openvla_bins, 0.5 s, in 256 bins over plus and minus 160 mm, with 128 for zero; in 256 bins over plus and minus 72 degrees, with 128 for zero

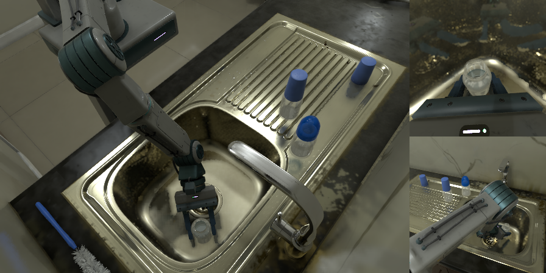R -8 266 802, 17 98 4, -98 17 -4, 54. Camera 1516, -7 -55 -83

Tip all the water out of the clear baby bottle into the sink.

125 101 101 127 122 128 110
